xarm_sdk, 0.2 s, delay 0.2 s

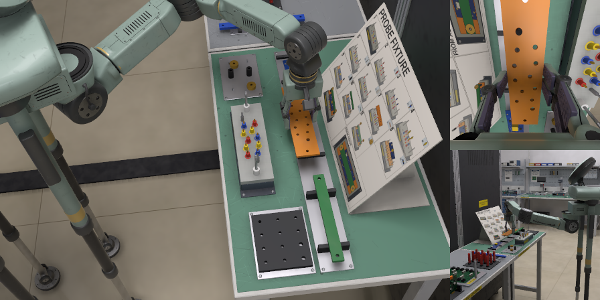R 698 -253 885, 0 -1 -100, -93 37 -1, 55. Camera 201 -952 1918, 23 55 -81, 89 -45 -6
arm.set_servo_cartesian([698.2, -252.7, 885.3, -179.7, -0.2, -111.5])
arm.set_gripper_position(392)

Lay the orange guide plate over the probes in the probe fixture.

arm.set_servo_cartesian([624.2, -240.3, 940.5, -179.9, -0.2, -111.6])
arm.set_gripper_position(325)
